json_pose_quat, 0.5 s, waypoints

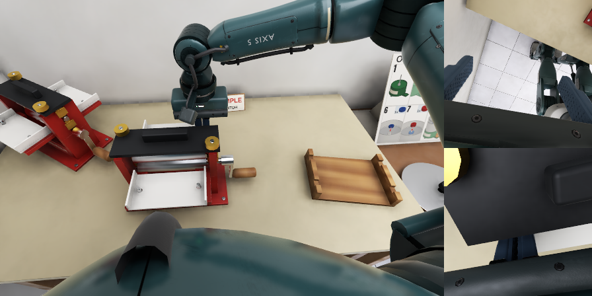R 461 -67 127, 0 0 -100, 18 98 0, 3. L 299 387 377, 0 0 -100, 0 -100 0, 110. Base. Head -15 50. Camera 104 -20 501, 62 -16 -76, -25 -97 0
{"right": {"position": [0.461, -0.067, 0.127], "rotation": [0.001, 0.091, 0.996, 0.000], "gripper": 0.003}, "left": {"position": [0.299, 0.387, 0.377], "rotation": [0.000, -1.000, 0.000, 0.000], "gripper": 0.110}, "base": [0.000, 0.000, 0.000], "head": [-0.257, 0.870]}

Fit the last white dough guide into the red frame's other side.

{"right": {"position": [0.461, -0.067, 0.126], "gripper": 0.063}}
